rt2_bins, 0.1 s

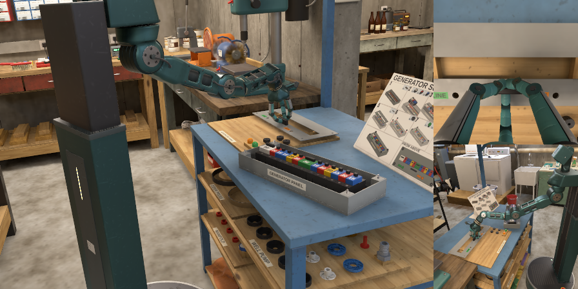R 765 18 50, 24 -10 -97, -78 -61 -13, 6, tips 0 -6 152, 6 3 152, -19 11 150. Base. Camera -604 -1105 576, 62 71 -34, 74 -67 -6

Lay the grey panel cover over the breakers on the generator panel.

0 128 128 132 128 128 128 235 128 128 128 128 128 128 128 128 128 128 128 128
